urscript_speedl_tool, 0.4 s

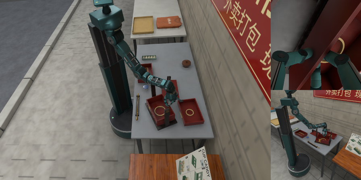R 158 1223 868, -26 96 -12, -90 -28 -32, 1, tips 0 -16 150, 5 3 151, -5 3 151. Base. Camera 2121, -7 75 65, 100 10 0

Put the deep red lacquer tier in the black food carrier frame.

speedl(in_tool([-0.008, 0.008, 0.002, 0.00, 0.00, 0.00]), a=5)
rq_move(187)
set_thumb([0.000, 0.000, 0.000])
set_index([0.000, 0.000, 0.000])
set_middle([0.000, 0.000, 0.000])
set_base([0.000, 0.000, 0.000])
